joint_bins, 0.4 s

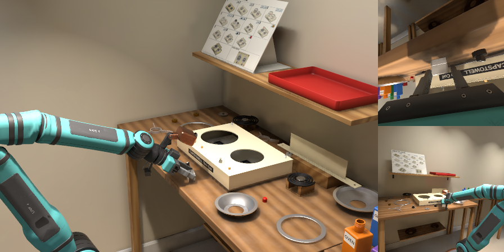R joints 12 -30 143 -53 22 64, 472 -158 32, 68 -46 -58, 56 83 0, 46. Base. Camera -606 -1194 826, 67 64 -38, 69 -72 -1

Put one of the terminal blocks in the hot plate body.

130 126 116 170 140 84 106 128 128 128
